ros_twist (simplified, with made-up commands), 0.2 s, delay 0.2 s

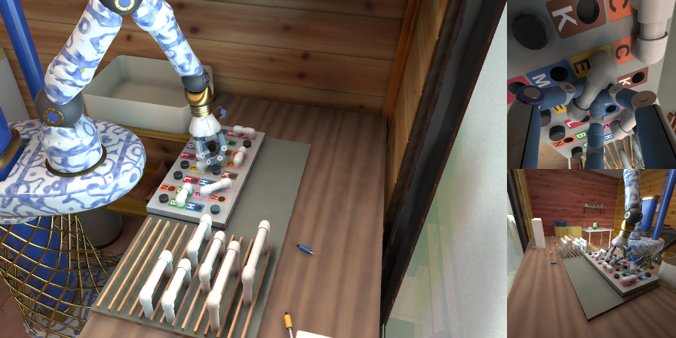R 415 82 66, 13 -23 -96, 46 -85 26, 11, tips 0 -18 144, 6 10 141, -4 10 140. Base. Camera 540 -947 920, 0 76 -65, 100 0 1

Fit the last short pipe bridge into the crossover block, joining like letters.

twist: {linear: {x: -0.001, y: 0.001, z: 0.033}, angular: {x: 0.00, y: 0.00, z: 0.00}}
gripper: {position: 0.000}
thumb: {thumb_x: 0.000, thumb_y: -0.089, thumb_z: 0.059}
index: {index_x: 0.084, index_y: 0.062, index_z: 0.078}
middle: {middle_x: -0.084, middle_y: 0.067, middle_z: 0.082}
cmd_vel: {linear: {x: 0.000, y: 0.000}, angular: {z: 0.00}}
